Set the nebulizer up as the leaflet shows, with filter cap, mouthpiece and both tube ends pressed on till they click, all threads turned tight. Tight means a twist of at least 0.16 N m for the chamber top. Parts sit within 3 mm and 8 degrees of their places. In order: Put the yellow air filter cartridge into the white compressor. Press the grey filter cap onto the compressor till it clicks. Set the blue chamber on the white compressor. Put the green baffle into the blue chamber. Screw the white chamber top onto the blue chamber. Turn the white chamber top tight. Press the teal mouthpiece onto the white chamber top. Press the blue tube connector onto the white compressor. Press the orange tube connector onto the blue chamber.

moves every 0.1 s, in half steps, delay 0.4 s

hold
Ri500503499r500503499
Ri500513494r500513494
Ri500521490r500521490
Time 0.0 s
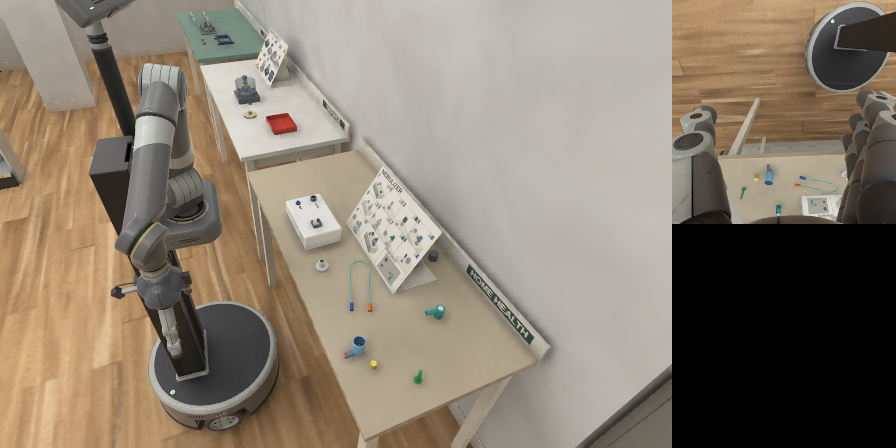C542 R406712398500600500472500596152t500408676i530590678m500590678r470590678e400602488

Ri500528482r500528482
Ri500521485r500521485
Ri500512490r500512490
hold
Ri500508494r500508494
Rt500501500i500507494m500499500r500507494
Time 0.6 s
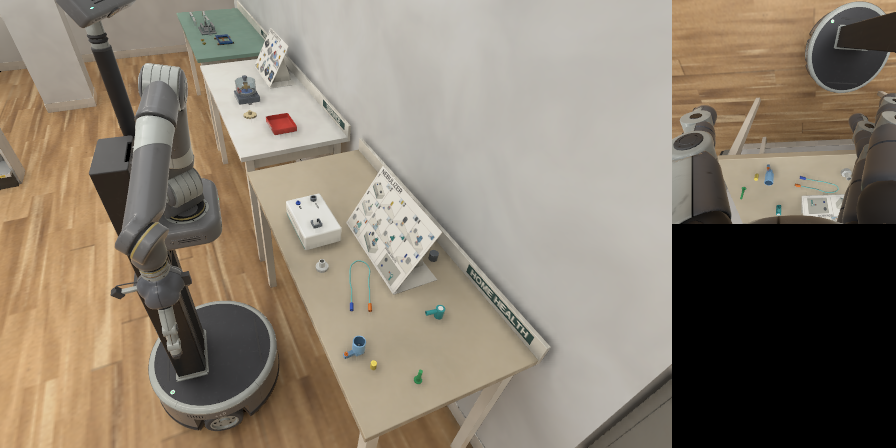C542 R406712398500600500472500596152t500407676i530614666m500590678r470614666e400602488

R509502504500494500500t500509500m500491500
R521508513500486500500t500512500m500488500
R543516525500472500500t500511500m500489500
R568522539502456500500t500509499m500490499
R586528551500442502500t500508499m500489499
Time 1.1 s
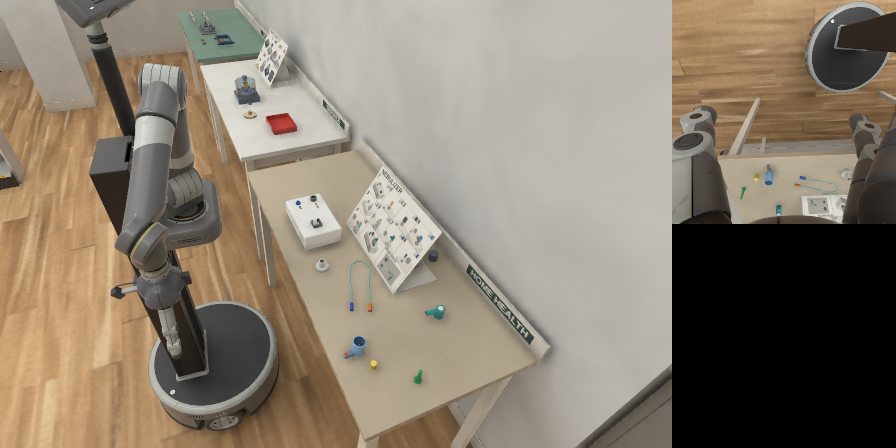C542 R406712398500600500472500596152t500408676i530623658m500589678r470623658e400602488

R599536563500432502500t500507500m500489500
R600538571502428500500t500507500m500488500
R595536576502426500500t500507500m500488500
R590536583500426500500t500507500m500488500
R585538590500428500500t500508500m500488500
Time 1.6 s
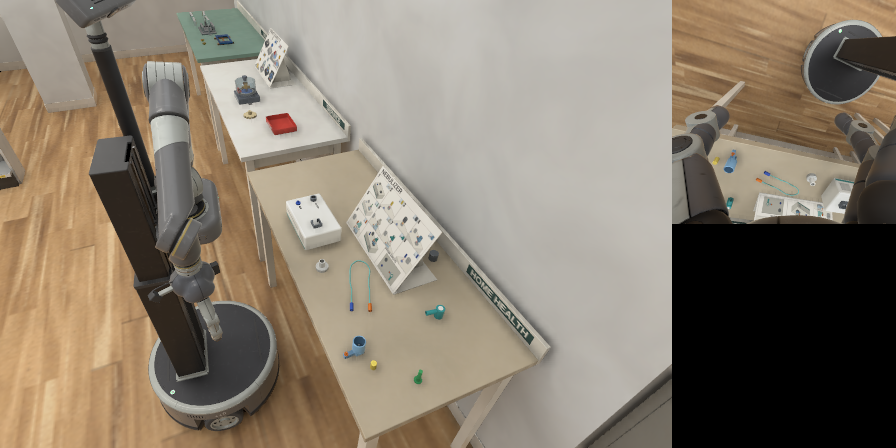C542 R424718408499600500436499577123t500424676i530625657m500570678r470625657e401601491

R578538596500428502500t500508500m500488500
R573536599500428502500t500509500m500488500
R563534600502432500500t500510500m500488500
R555532600502436500500t500510500m500488500
R545528590500444500500t500510500m500488500
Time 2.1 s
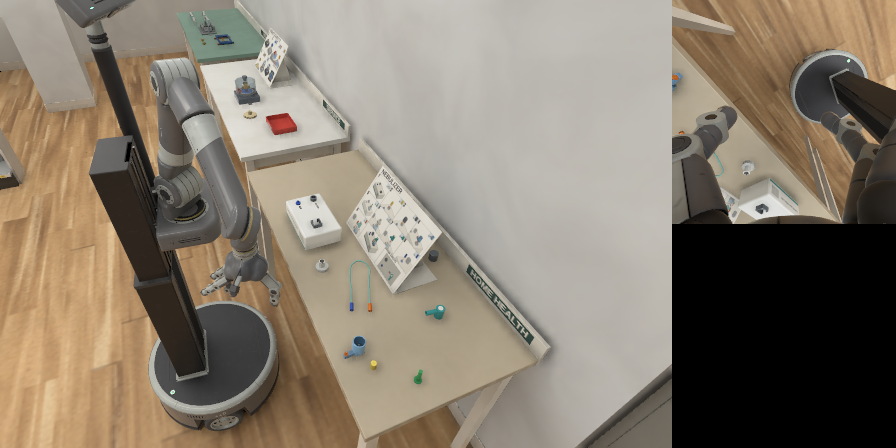C542 R449729432497600500401497515097t500433676i530625657m500553678r470625657e404601496

R537526579500452500500t500509500m500495500
R528520566502460500500t500511500m500495500
R522516553502468500500t500511500m500496500
R517512538502478500500t500512500
R512508524500486500500t500512500m500498500
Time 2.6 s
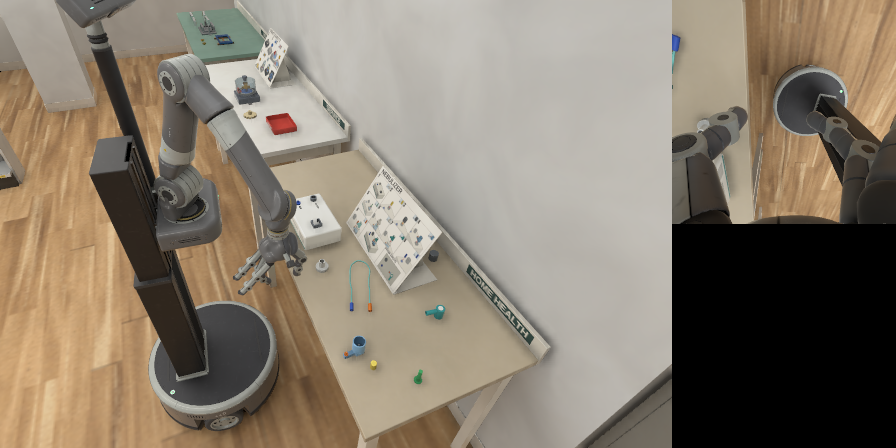C542 R465738458496600497411495455067t500446676i530625657m500536678r470625657e408602502

R506504513500492498500t500503499m500495499
Rt500510497i500497503m500483495r500497503
Rt500503499i500499500m500498499r500499500
Rt500510498i500498502m500491497r500498502
Rt500502501i500502498m500510503r500502498
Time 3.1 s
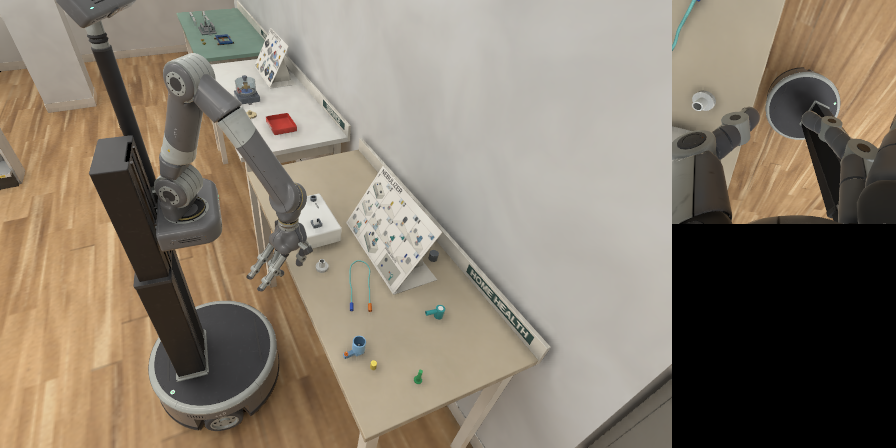C542 R470742470496600497425495434048t500460676i530625657m500532678r470625657e411602504

B500500498
B500500491
Ri500502498r500502498 B500500482
B500500473
R500500498 B500500465
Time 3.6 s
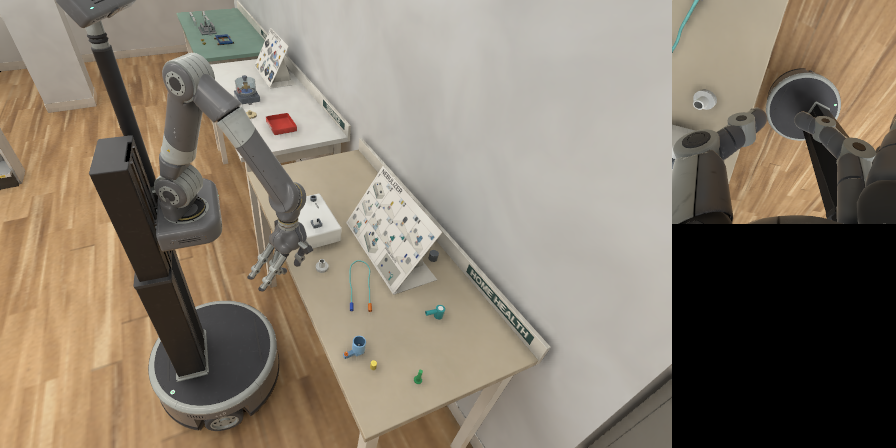C542 R470742470497600497425496434034t500468675i530624657m500525677r470624657e411602504

B500500457
B500500450
B500500444
B500500438
R497500499 B500500433
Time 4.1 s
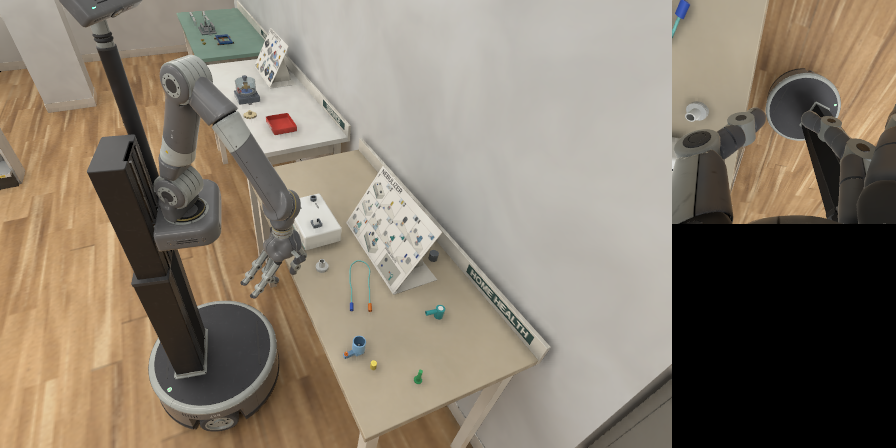C542 R466742460497600497419496442041t500466676i530622659m500531678r470622659e410602500

R497500499500502500500 B500500428
B500500425
B500500422
B500500421
B500500420
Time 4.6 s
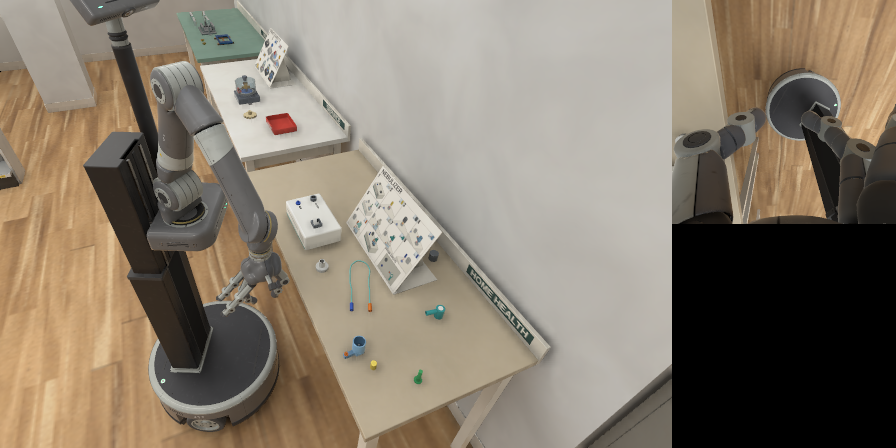C542 R451742437496600498407496463042t500466676i530622659m500531678r470622659e407602491

B500500421
B500500422
B500500425
B500500428
B500500432
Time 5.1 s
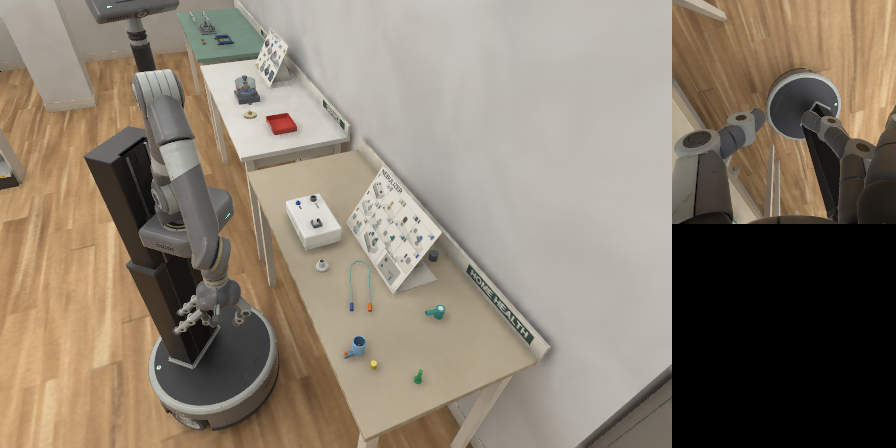C542 R425742415496600499400496493042t500466676i530622659m500531678r470622659e400602479

B500500438
B500500444
B500500450
B500500457
R502500501 B500500465
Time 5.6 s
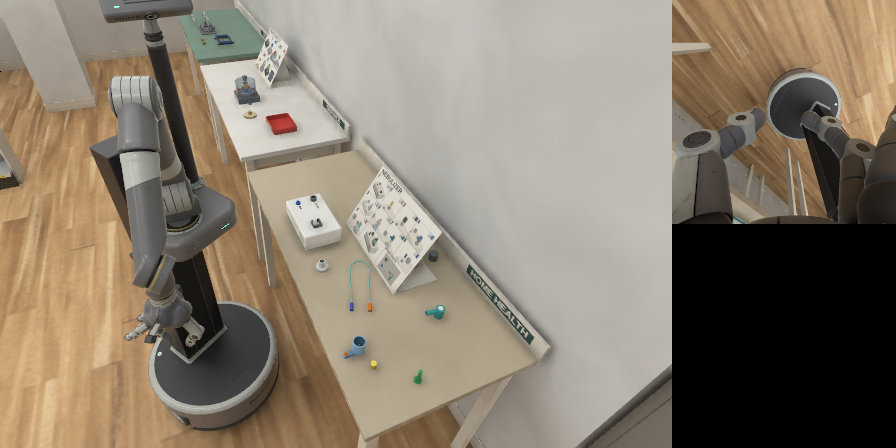C542 R397742402496600501402496521042t500466676i530622659m500531678r470622659e390602471

B500500473
B500500482
R502498499500498500500 B500500491
B502500498
R500500500 B509500500
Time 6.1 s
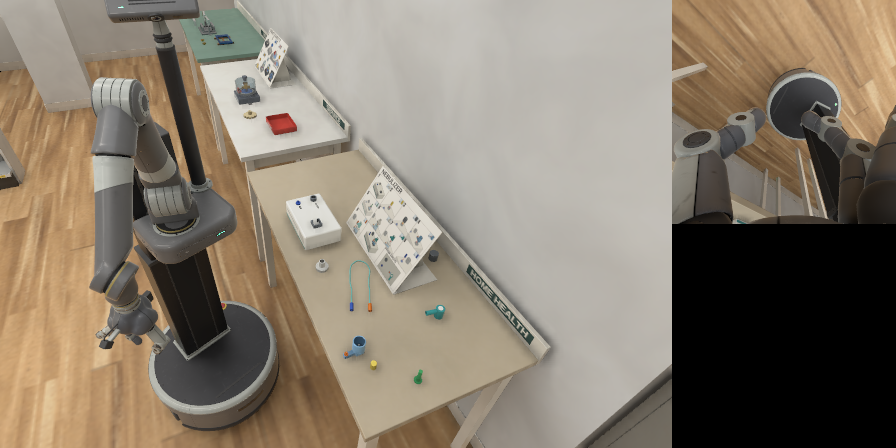C542 R379742399496600501407496537042t500467676i530622659m500531678r470622659e382602467

B520500500
B530500500
B539500501
B547500501
B554500500
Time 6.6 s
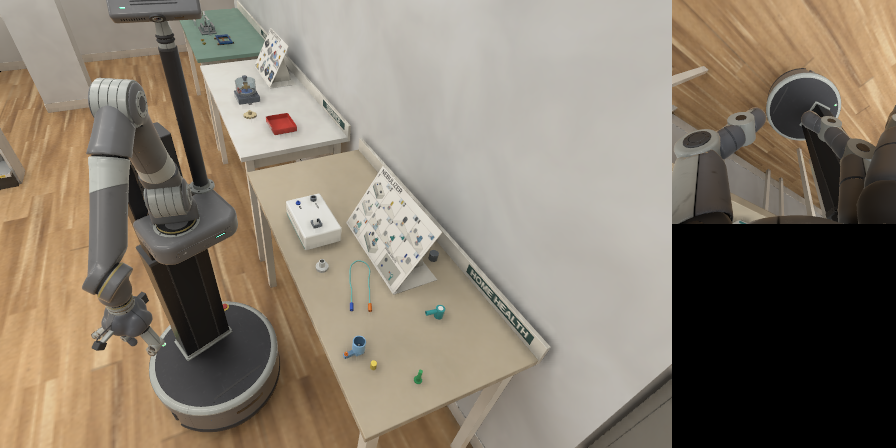C542 R377741397497600501408496539042t500467676i530622659m500531678r470622659e382602465

B559500499
B563500499
B565500500
B566500500
B565500500
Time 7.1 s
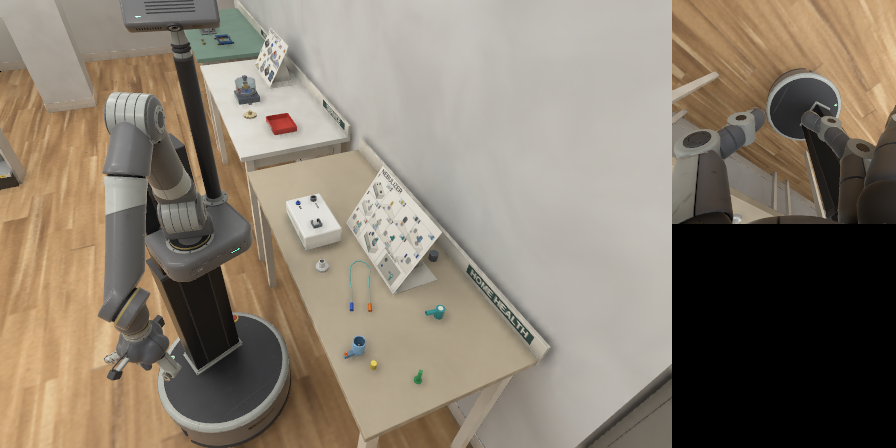C542 R395742377496600501408496539042t500467676i530622659m500531678r470622659e397602448

B562500500
B557500499
B551500499
B545500500
B536500500
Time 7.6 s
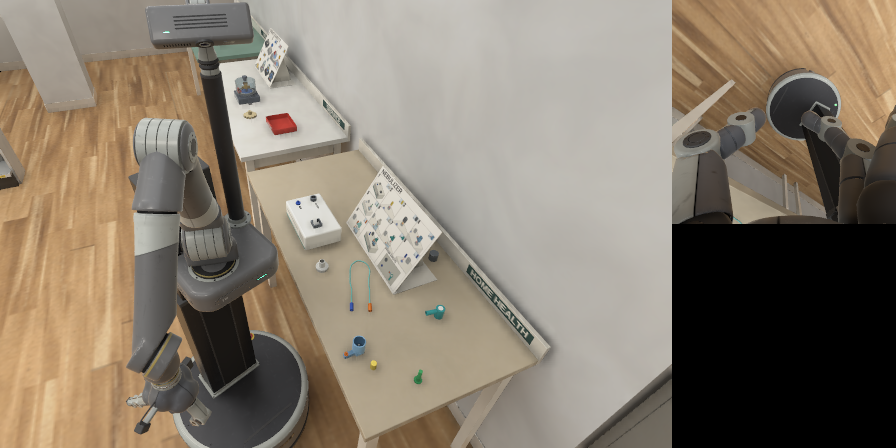C542 R419742350496600501408496539042t500467676i530622659m500531678r470622659e421602421

B526500500
B516500500
B507500500
B501500504
B499500512
